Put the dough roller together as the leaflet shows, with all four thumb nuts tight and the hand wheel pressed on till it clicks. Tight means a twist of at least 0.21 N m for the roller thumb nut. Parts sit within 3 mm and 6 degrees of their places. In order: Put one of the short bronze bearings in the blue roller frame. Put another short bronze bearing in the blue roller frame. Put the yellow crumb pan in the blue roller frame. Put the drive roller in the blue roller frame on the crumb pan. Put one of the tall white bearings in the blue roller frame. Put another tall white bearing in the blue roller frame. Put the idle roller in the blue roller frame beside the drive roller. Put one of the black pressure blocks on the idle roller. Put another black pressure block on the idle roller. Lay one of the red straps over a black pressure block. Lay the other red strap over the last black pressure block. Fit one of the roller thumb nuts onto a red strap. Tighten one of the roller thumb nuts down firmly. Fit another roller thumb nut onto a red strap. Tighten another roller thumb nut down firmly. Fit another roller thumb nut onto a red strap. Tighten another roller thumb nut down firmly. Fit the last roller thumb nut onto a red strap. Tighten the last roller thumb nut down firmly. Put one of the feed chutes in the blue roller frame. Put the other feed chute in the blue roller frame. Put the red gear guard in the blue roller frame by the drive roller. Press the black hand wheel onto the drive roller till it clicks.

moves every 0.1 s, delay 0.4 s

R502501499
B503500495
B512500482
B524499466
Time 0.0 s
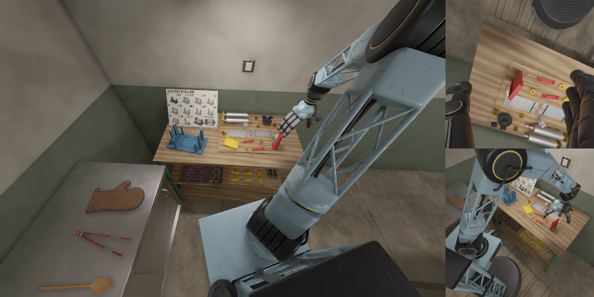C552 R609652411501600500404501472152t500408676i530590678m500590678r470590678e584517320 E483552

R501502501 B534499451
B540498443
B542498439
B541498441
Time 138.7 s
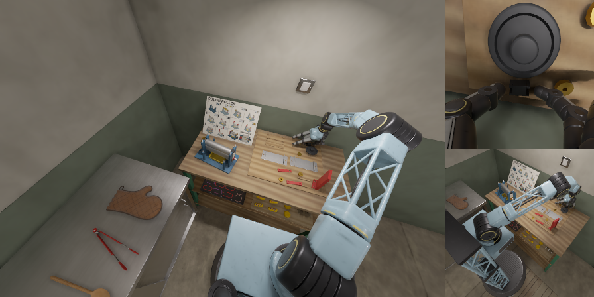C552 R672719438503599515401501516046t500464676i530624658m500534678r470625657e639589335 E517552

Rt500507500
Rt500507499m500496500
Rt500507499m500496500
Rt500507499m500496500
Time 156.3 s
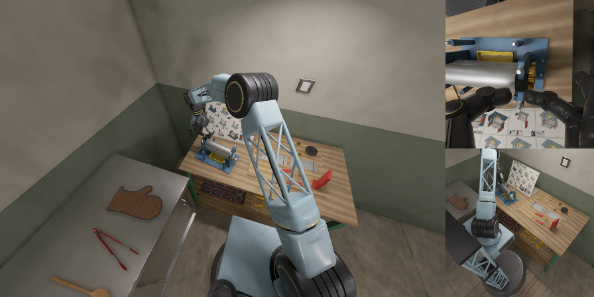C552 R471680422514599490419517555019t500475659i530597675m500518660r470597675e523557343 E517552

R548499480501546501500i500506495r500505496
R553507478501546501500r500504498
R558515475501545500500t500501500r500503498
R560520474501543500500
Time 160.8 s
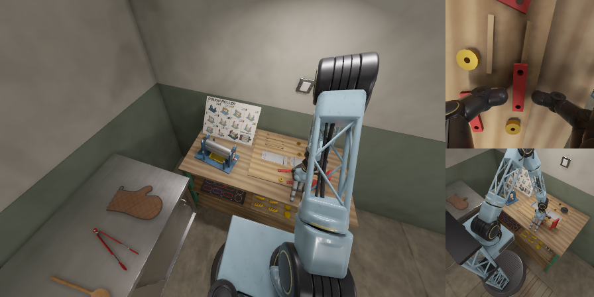C552 R617722356501600500478500403034t500470658i530625657m500528660r470625657e578546341 E517552

R501503499
hold
hold
hold
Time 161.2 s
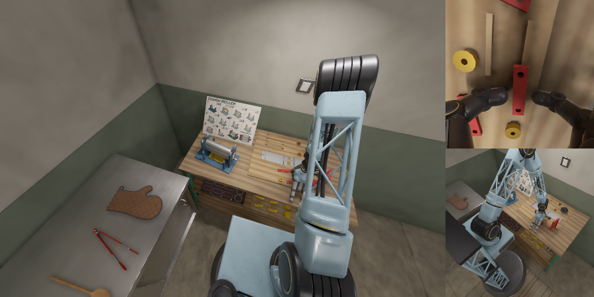C552 R617723356501600500478500403034t500470658i530625657m500528660r470625657e579548342 E517552

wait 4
Rt500503500m500497500
Rt500505500m500496500
Rm500496500
Rm500496500
Rt500503500m500496500
Rm500496501
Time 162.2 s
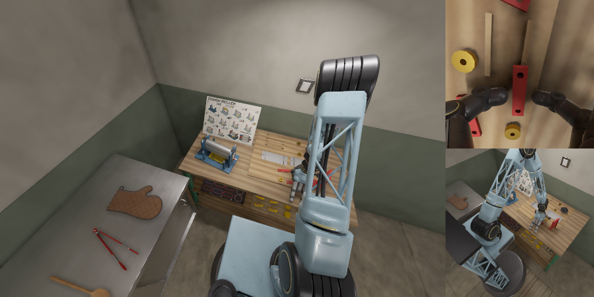C552 R617724356501600500478500403034t500471658i530625657m500528660r470625657e579548342 E517552

Rt500503500m500496501
Rt500503500m500495500
Rt500504500m500495500
Rt500499500m500499500
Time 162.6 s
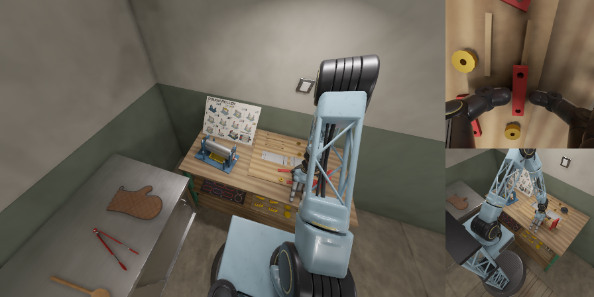C552 R617724356501600500478500403024t500475658i530625657m500522660r470625657e579548342 E517552

Rt500501499i500498502m500497498r500499501
Rt500502498i500493506m500495497r500494505
Rr500491507
R501499500t500503498i500492506m500495498r500492506
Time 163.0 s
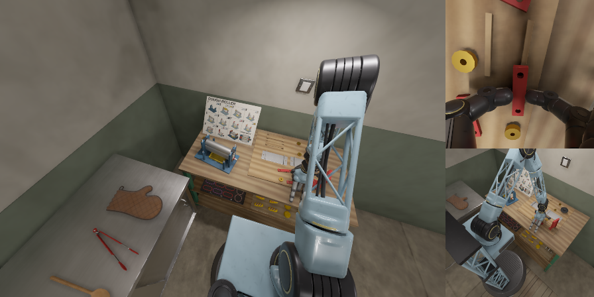C552 R617724356501600500478500403016t500478659i530625657m500518661r470625657e579548342 E517552

R501496499i500492506r500492506
R501494499t500503499i500492506r500492505
R497491501t500503499i500492505r500492505
R489485504500498500500i500493504r500492505
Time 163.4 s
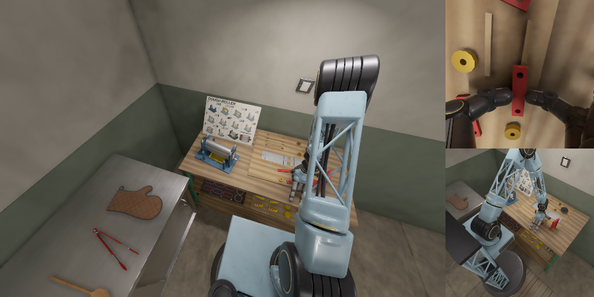C552 R617724356501600500478500403016t500478658i530619662m500517660r470618663e579548342 E517552

R477479508500493500500t500503499i500494503m500497499r500492505
R463476514500486500500i500494503r500493504
R453474518500480500500t500504498i500494503
R447474520500478500500m500496499
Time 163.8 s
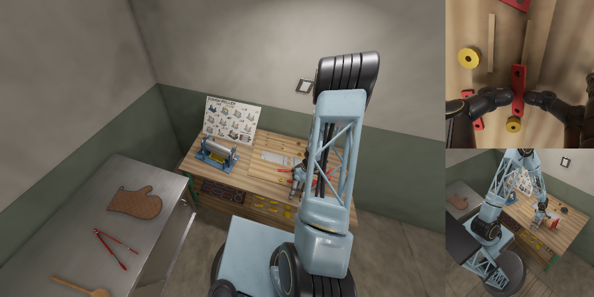C552 R616720357501600500478500402012t500479658i530608669m500515659r470608669e577546340 E517552

R445474520500478500500
R445475521500479500500
R445475521500480500500
R445475521499481500500
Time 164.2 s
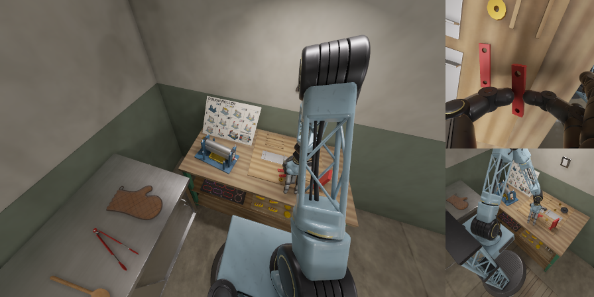C552 R599709363501600501501500400012t500479658i530601673m500515659r470601673e562538334 E517552

R445475521500481500500
R445475522500480501500
R445475521500480501500
R445475521500481501500
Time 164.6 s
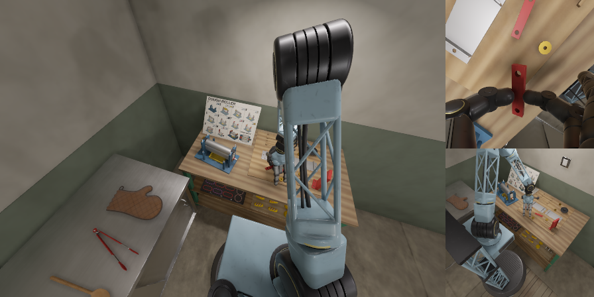C552 R575697373501600501531500405012t500479658i530600673m500515659r470601673e543530324 E517552

R444476521500480500500
R444476522500477500500
R446478521500477501500
R450482520500480501500
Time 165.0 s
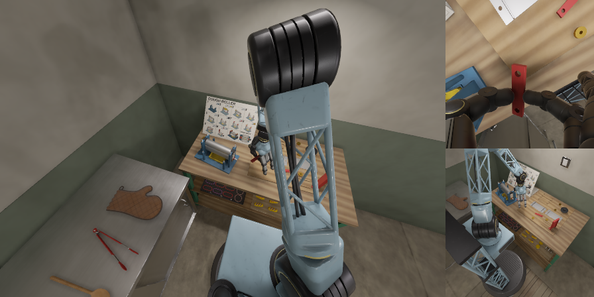C552 R551686382501600501558500418012t500479658i530600673m500515659r470601673e529526314 E517552

R461490516500485501500
R475501510500492501500
R489508504500497501500
R498508502501499501500
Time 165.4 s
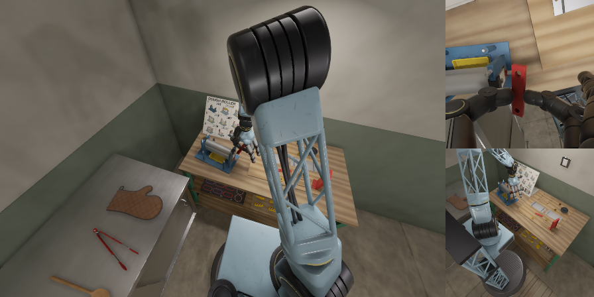C552 R529676390501600501579500438012t500479658i530600673m500515659r470601673e521524308 E517552

R501505500
R502502499
hold
hold
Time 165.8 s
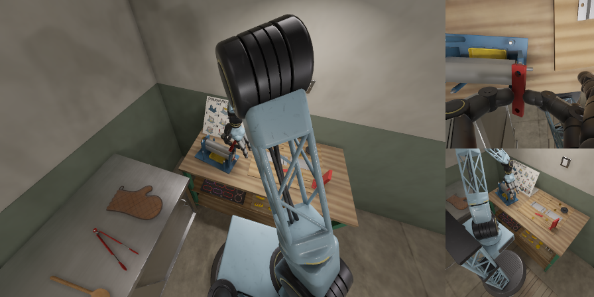C552 R517676395501600501587500451012t500479658i530600674m500515659r470601673e517527309 E517552

hold
R502502500499500502500
R502505500499501503500
R502506500499501504500
R502506499499501505500
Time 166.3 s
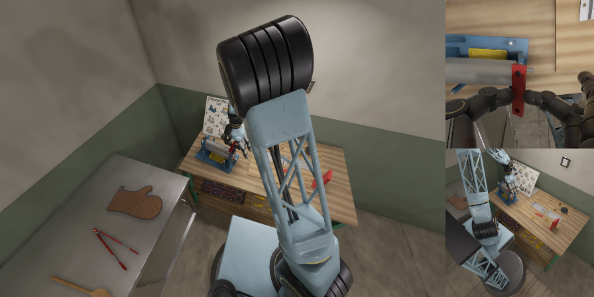C552 R517676395500600501587500451012t500479658i530600673m500515659r470601673e518527309 E517552

R502506499499501505500
R503506499499501505500
R502506499499501505500
R502506499499501504500m500497500
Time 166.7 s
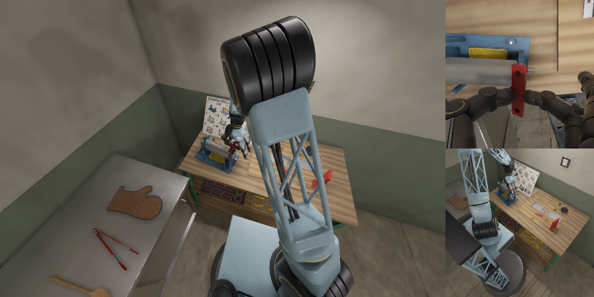C552 R517678395497600500587503450012t500479658i530600674m500515659r470601673e520527311 E517552

R502506500
R501506500
R501506499
R502506499
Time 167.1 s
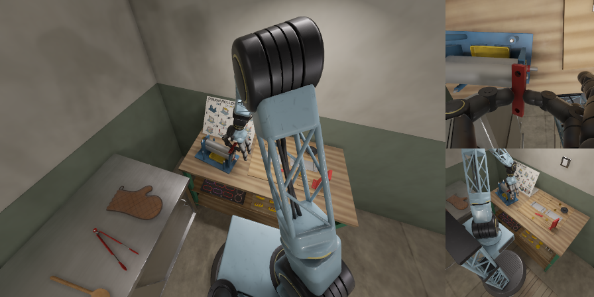C552 R517680395490599499586508449012t500479658i530600673m500515659r470601673e524528314 E517552

R502507500
R501507500
R501507500
R501506499
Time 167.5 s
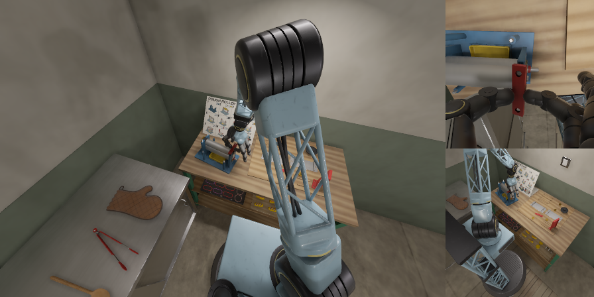C552 R517683395488599498585509448012t500480658i530600673m500515661r470601673e525529316 E517552

R501506499
R501505500m500495497
hold
R501500500
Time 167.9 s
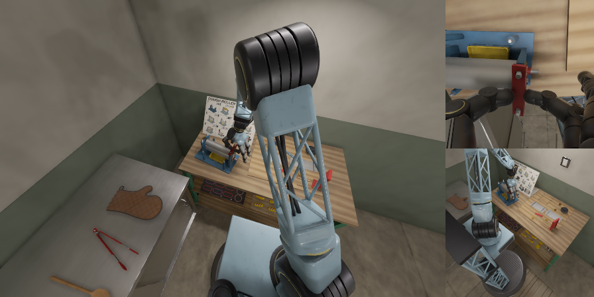C552 R517685395488599498585509448012t500480658i530600673m500516661r470601673e525530318 E517552

hold
hold
hold
hold
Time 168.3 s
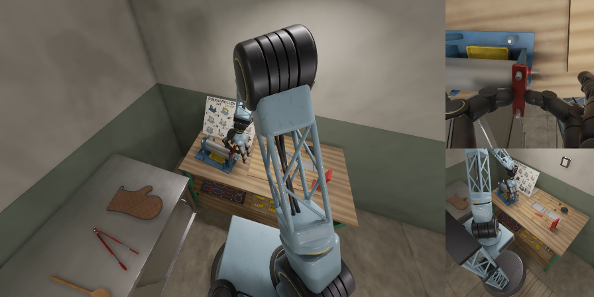C552 R517686395488599498585509448012t500480657i530600673m500516660r470601673e524531319 E517552

hold
R502501499
R502502499
R502503499499500500500
R502504500
hold
R502504499
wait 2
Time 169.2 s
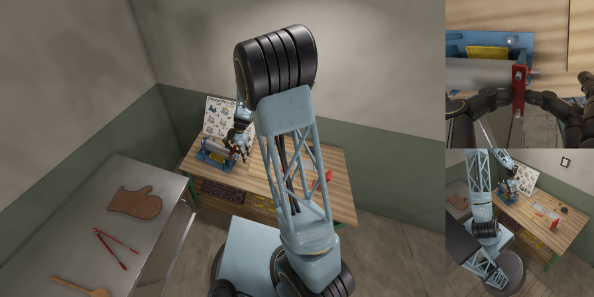C552 R517686395488599498585509448012t500480657i530600673m500516660r470601673e525531319 E517552

Rt500502500m500497499
R502503499t500501500m500499500
R502502499t500499500m500501500
R502501499
R501496500t500499500m500501500
R503489500t500498500m500501500
R513482498499504500500t500496500m500504500
R527481496498510500500t500493501i500512493m500508500r500512493
